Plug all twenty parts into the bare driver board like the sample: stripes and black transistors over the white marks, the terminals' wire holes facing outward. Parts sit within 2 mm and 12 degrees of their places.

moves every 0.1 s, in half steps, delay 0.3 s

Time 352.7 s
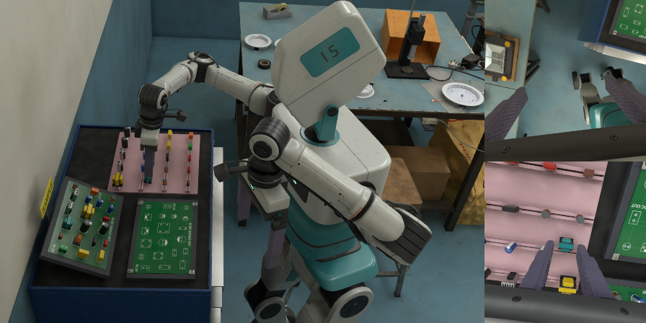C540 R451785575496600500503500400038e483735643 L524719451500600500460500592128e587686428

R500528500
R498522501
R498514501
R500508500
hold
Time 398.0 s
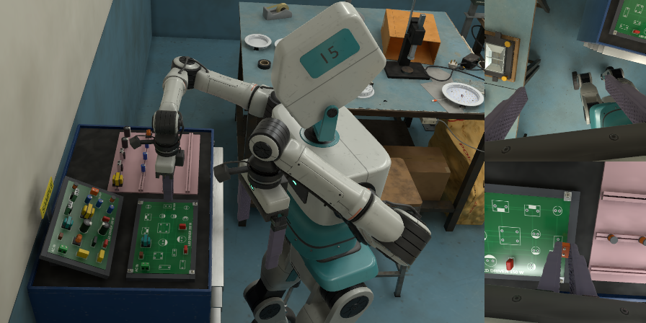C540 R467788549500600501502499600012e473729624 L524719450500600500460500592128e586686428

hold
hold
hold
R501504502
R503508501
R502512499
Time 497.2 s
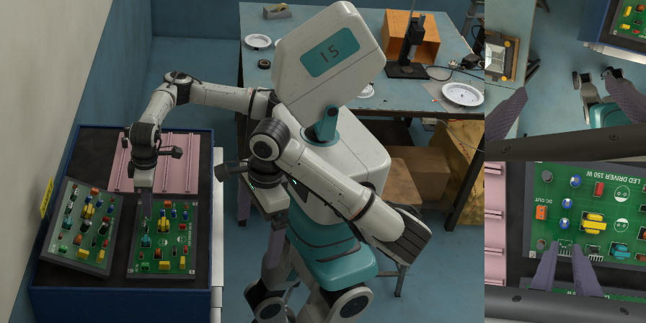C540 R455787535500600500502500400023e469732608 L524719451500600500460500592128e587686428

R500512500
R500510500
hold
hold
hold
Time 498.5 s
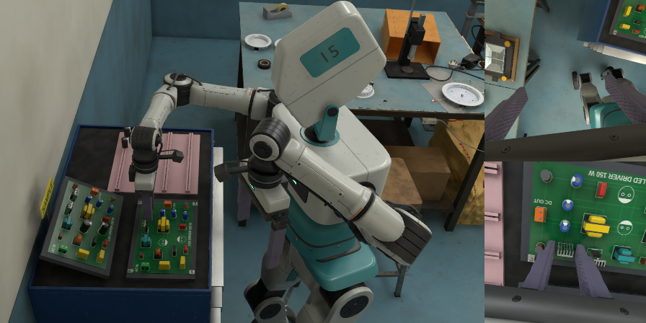C540 R455791535500600500502500400034e469734608 L524719451500600500460500592128e587686428

R499474498
R500466500
R499468503
R497480508
R490492528
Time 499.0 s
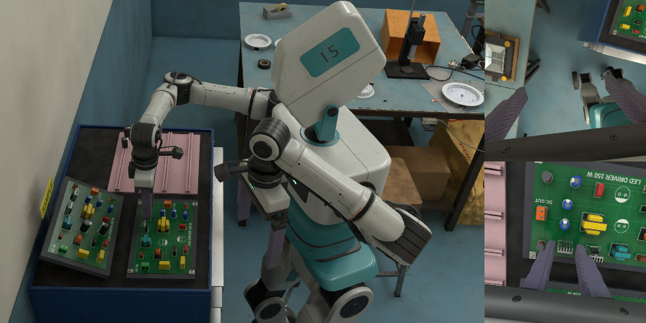C540 R455787535500600500502500400034e469733608 L524719451500600500460500592128e587686428

R480498556
R471500581e516498569
R464500600
R460500612
R458500617
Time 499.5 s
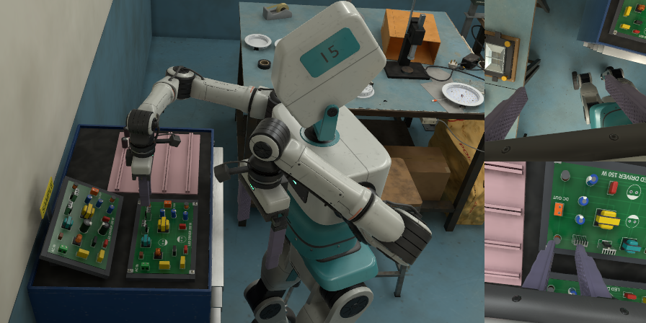C540 R452783544500600500502500400034e470731613 L524719451500600500460500592128e587686428

R455500616
R457500615
R458500617503500501500
R458500617
R458500613
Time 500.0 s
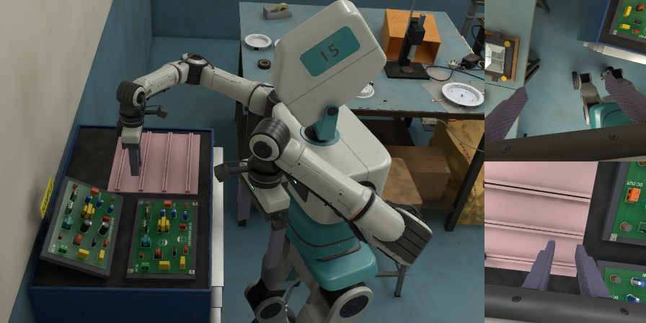C540 R440783575500600499502499400034e479732635 L524719451500600500460500592128e587686428

R460502606
R467502587
R477504564
R487506536
R495504513
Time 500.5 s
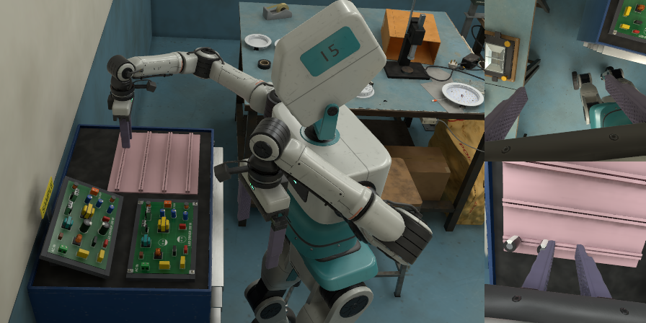C540 R429783606500600500502500400034e488734648 L524719451500600500460500592128e587686428

R497502503
hold
hold
hold
R499510498
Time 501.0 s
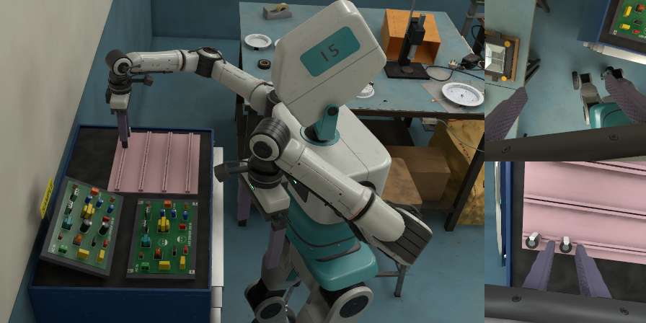C540 R426784613500600500502500400034e489734650 L524719451500600500460500592128e587686428

R499520498
R500524500
R500524500
R500518500
R500512500
R500506500
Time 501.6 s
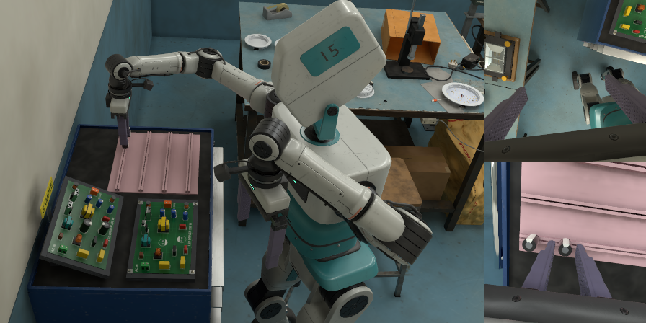C540 R426788613500600500502500400034e490735650 L524719451500600500460500592128e587686428

R500502500
hold
hold
R500500500500500500466
hold
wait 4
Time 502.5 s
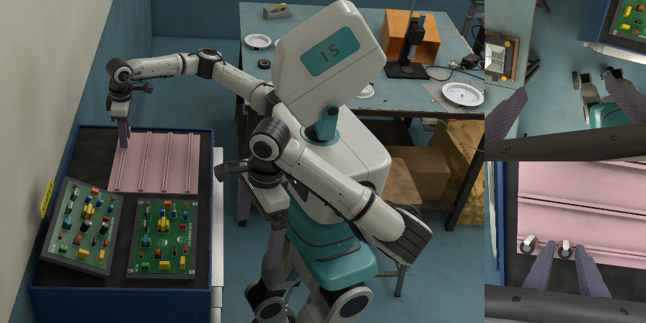C540 R426791613500600500502500400034e490736651 L524719451500600500460500592128e587686428

R500494500
R500482500
R501468497
R503456492e495482493
R511454474
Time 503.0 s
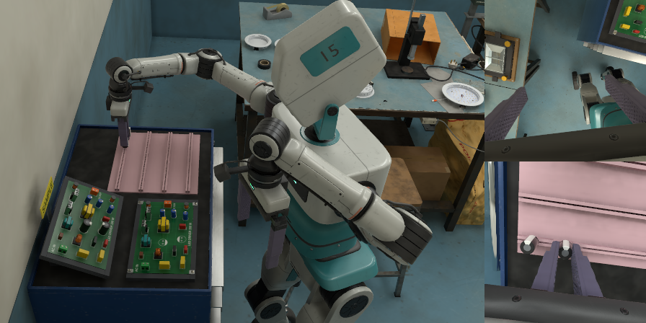C540 R426790613500600500502500400020e490736651 L524719451500600500460500592128e587686428

R521460448
R532474421
R539490401
R543498391
R545500386e469494457
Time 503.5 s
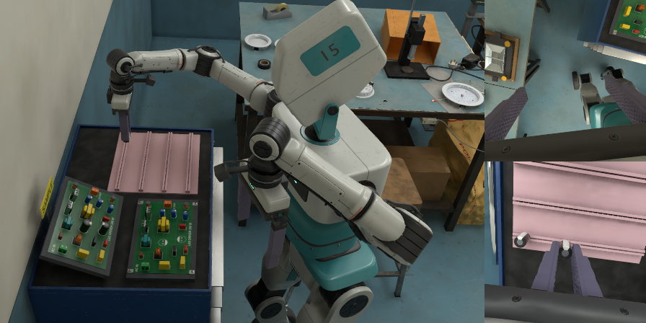C540 R430779604499600500502500400020e488732648 L524719451500600500460500592128e587686428

R545500386e468486450
R546500387
R546500387
R546500387
R543500386
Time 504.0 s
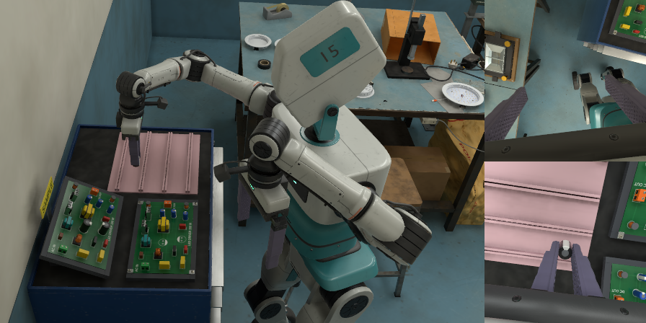C540 R442778574500600501502501400020e480730637 L524719451500600500460500592128e587686428

R545500386
R546500387
R544500388
R543500391e492490408
R541502396e499488409
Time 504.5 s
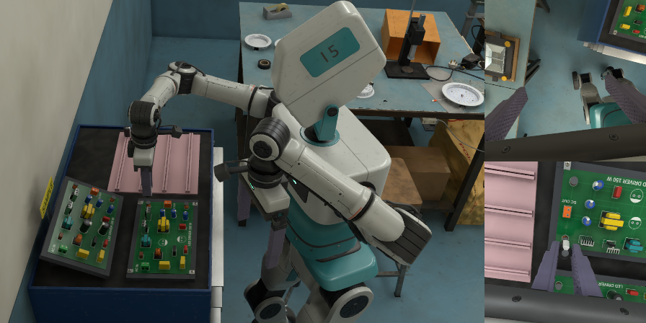C540 R455778542500600501502501400020e471728616 L524719451500600500460500592128e587686428

R535506414e503494425
R525516440e504500448
R514526466e502510473
R505530487
R500530496
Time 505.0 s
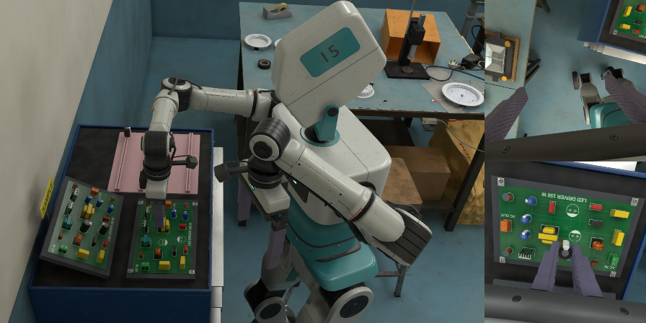C540 R466779515500600501502501400020e469726590 L524719450500600500460500592128e587686428

R500524500
R501514502
hold
hold
hold
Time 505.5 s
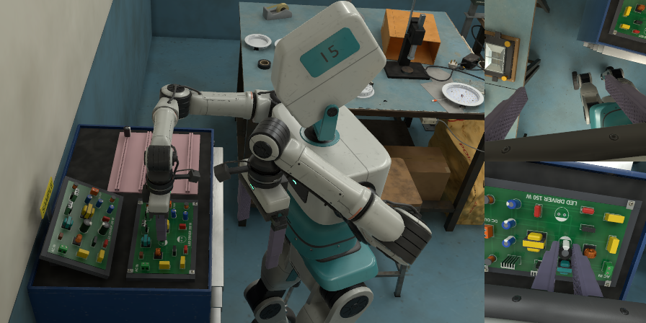C540 R467786512500600500502500400020e469729586 L524719451500600500460500592128e587686428

R500504500
R502508499500498500500
R502512499
R500514500
R500512500
R500508500
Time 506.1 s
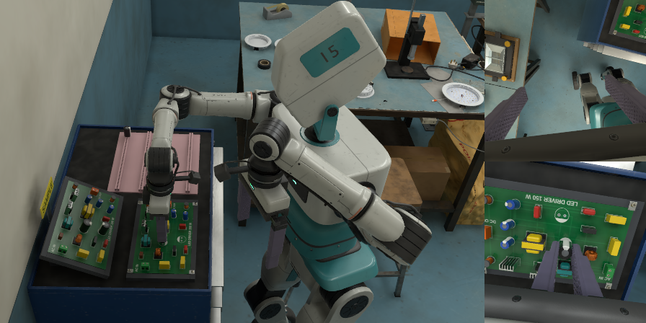C540 R467788512500600500503500400020e469730586 L524719451500600500460500592128e587686428

R501506502
hold
hold
R500504500500500500514
hold
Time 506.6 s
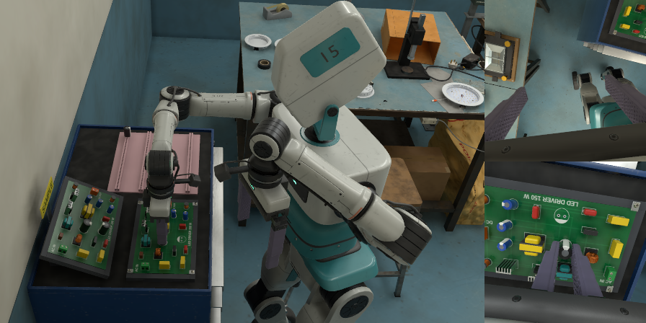C540 R467790512500600500503500400020e469731587 L524719451500600500460500592128e587686428

hold
hold
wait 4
R500494500
R500482500
R500472500
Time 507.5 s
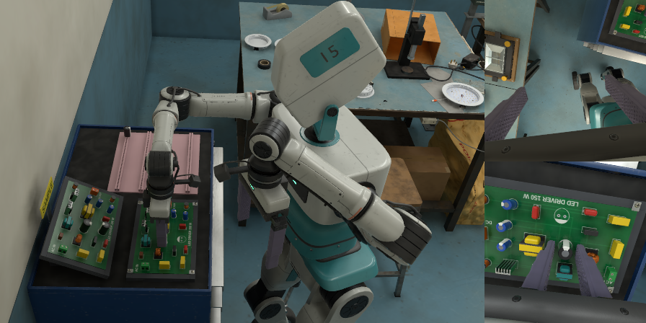C540 R467791512500600500503500400034e469732587 L524719451500600500460500592128e587686428

R501464502500502500500
R496466510500510500500
R490478528500522500500
R481488553500540500500
R470496580500562500500
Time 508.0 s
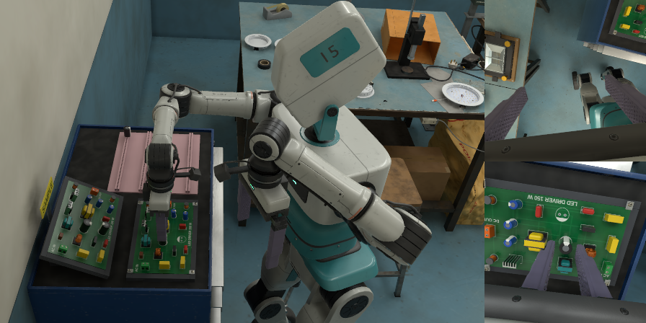C540 R467784512500600500501500400034e469729587 L524719451500600500460500592128e587686428

R464500600499578498500
R462500611499586498500
R461500614502588499500
R459500615502590499500
R459500615502590499500
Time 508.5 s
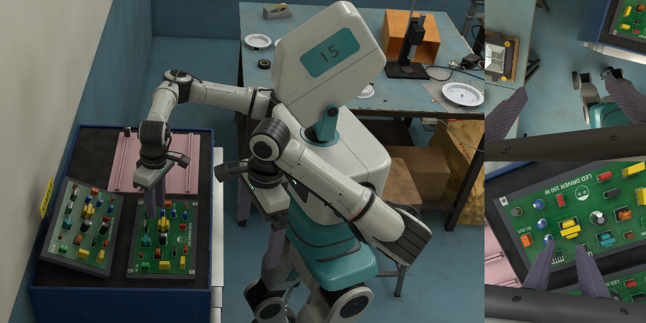C540 R460782533500600499449499414034e469728603 L524719451500600500460500592128e587686428

R459500615502590499500e536498585
R459500615502590499500
R459500615500590500500
R459500615500590500500
R459500615502590499500
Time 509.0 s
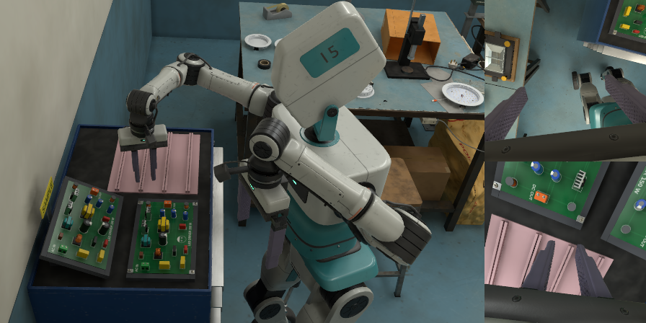C540 R448782565500600500401500483034e476729630 L524719451500600500460500592128e587686428

R459500615502590499500
R459500615503590501500
R459502615503588501500
R458502613503588501500e526498526
R463504602500582500500
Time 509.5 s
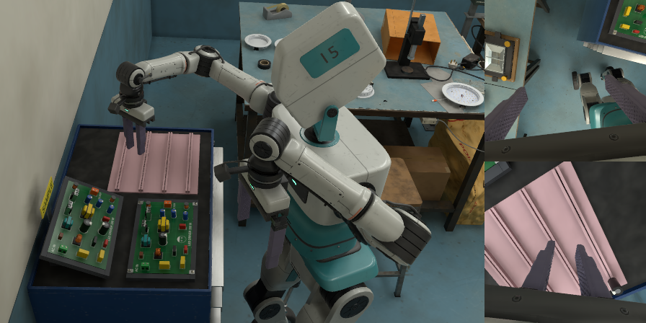C540 R437782597501600499424501565034e487732648 L524719451500600500460500592128e587686428

R469508587501568502500
R479512563503548501500
R486510534503526501500
R493506514501512502500
hold
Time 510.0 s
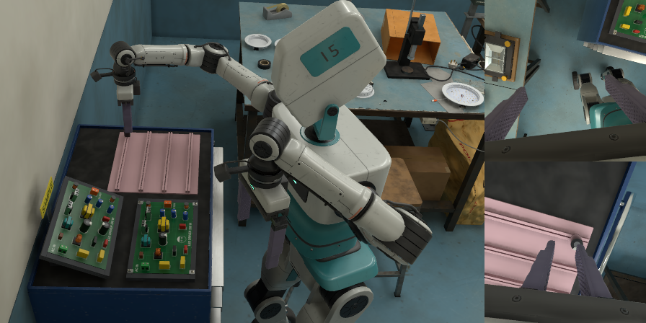C540 R427783625500600499489501599034e494732654 L524719451500600500460500592128e587686428

hold
hold
hold
R498508496
R497518497
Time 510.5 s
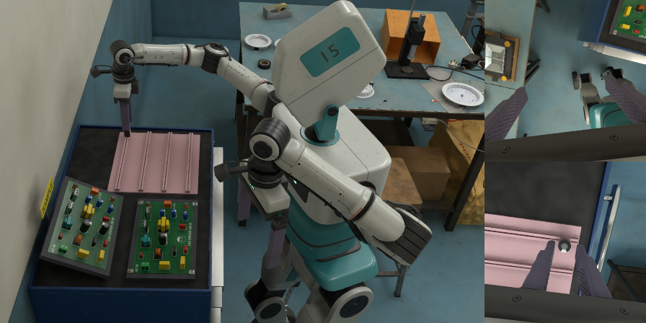C540 R426784628500600500498500600034e495733655 L524719451500600500460500592128e587686428

R497524497
R499524498
R502518499
R500512500
hold
R501502502
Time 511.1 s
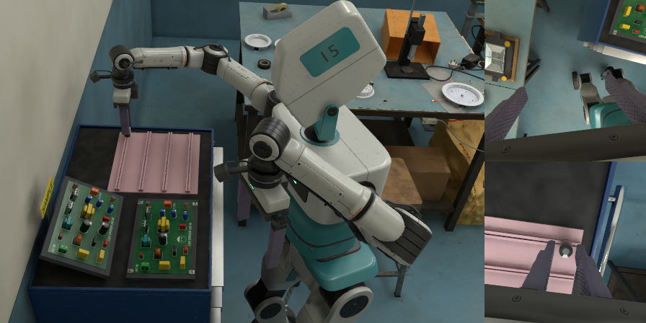C540 R426789627500600500498500600034e495734655 L524719451500600500460500592128e587686428

hold
hold
R500500500500500500466
hold
hold
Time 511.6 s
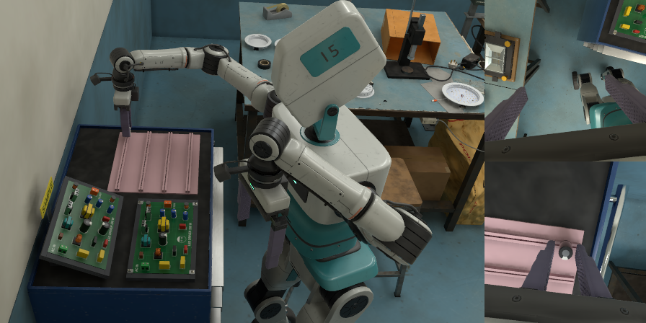C540 R426790627500600500498500600034e495734655 L524719451500600500460500592128e587686428

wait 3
R500498500
R500488500
R499476498
R502464495500494500500
R506456484500486500500
